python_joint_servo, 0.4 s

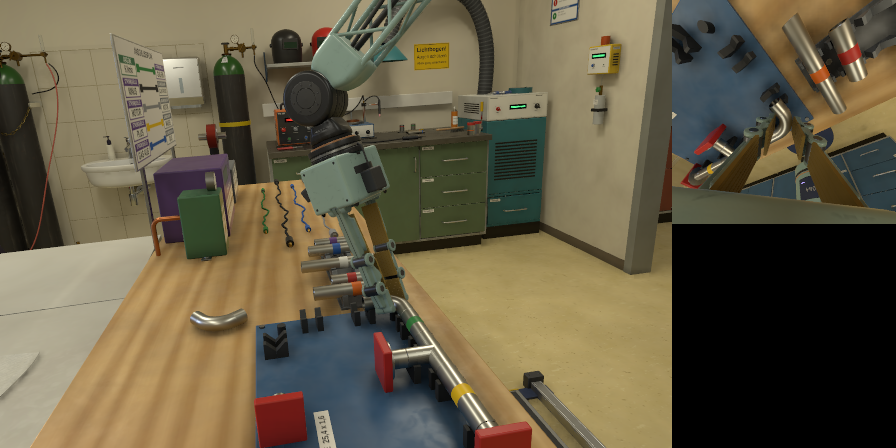R joints 23 43 94 7 63 16, 707 -241 58, -26 23 -94, -69 -73 1, 34. Torso joints 59. Base. Camera 879 448 394, -13 -95 -29, -99 15 -6
arm.servo_j([0.396, 0.744, 1.638, 0.129, 1.103, 0.283])
arm.gripper.move(0.034)
torso.move(0.059)
base.move(0.000, 0.000, 0.000)

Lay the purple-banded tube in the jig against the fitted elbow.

arm.servo_j([0.397, 0.740, 1.629, 0.128, 1.117, 0.285])
arm.gripper.move(0.045)
